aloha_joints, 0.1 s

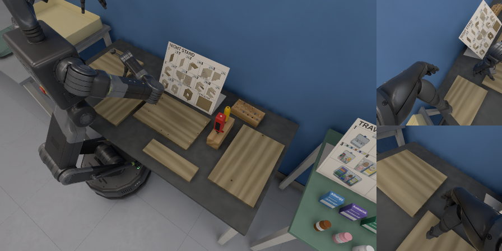R joints 52 16 -82 98 38 -62 68, 371 109 84, -30 24 -92, 90 39 -19, 70, tips 15 -12 123, 15 102 125, 6 43 74, -10 40 66, -21 39 60. L joints 95 74 -58 128 92 -87 35, 364 270 448, 0 -1 -100, -94 34 0, 96, tips 15 12 123, 21 -106 124, 4 -106 125, -13 -107 122, -28 -104 102. Torso joints 325. Base. Camera -137 -909 1050, 41 39 -83, 69 -72 0
[1.659, 1.299, -1.018, 2.235, 1.601, -1.511, 0.610, 1.00, 0.015, 0.012, 0.123, 0.021, -0.106, 0.124, 0.004, -0.106, 0.125, -0.013, -0.107, 0.122, -0.028, -0.104, 0.102, 0.908, 0.274, -1.436, 1.708, 0.663, -1.083, 1.179, 0.73, 0.015, -0.012, 0.123, 0.015, 0.102, 0.125, 0.006, 0.043, 0.074, -0.010, 0.040, 0.066, -0.021, 0.039, 0.060, 0.325, 0.000, 0.000, 0.000]

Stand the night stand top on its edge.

[1.663, 1.290, -1.018, 2.239, 1.598, -1.518, 0.622, 1.00, 0.015, 0.012, 0.123, 0.021, -0.106, 0.124, 0.004, -0.106, 0.125, -0.013, -0.107, 0.122, -0.028, -0.104, 0.102, 0.906, 0.281, -1.434, 1.715, 0.663, -1.080, 1.179, 0.73, 0.015, -0.013, 0.123, 0.015, 0.105, 0.124, 0.007, 0.043, 0.075, -0.010, 0.040, 0.066, -0.021, 0.039, 0.059, 0.325, 0.002, 0.015, -0.034]
